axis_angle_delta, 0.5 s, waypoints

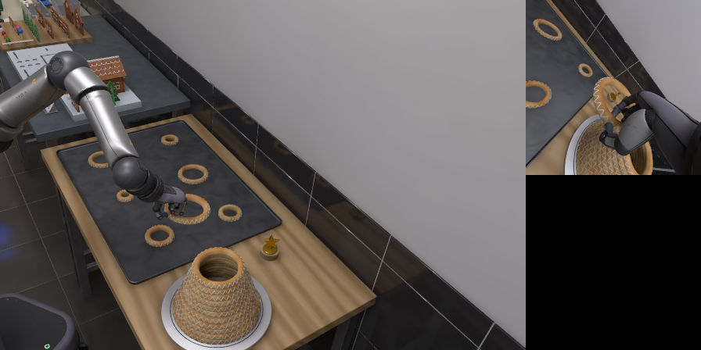R 122 -638 216, 1 1 -100, 81 -59 0, 5, tips 15 27 90, 16 49 92, 6 38 53, -9 36 47. Base. Camera -652 -1095 1022, 77 23 -60, 35 -93 9

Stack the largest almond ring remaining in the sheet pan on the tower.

position: -6.9 -10.8 -0.4; rotation: -0.02 0.01 -1.00 21.1; gripper: 0.0; thumb: 0.1 0.8 -0.4; index: 0.1 -1.0 -0.6; middle: 0.0 0.0 0.0; ring: 0.0 0.0 0.0
base: 0.0 0.0 0.0
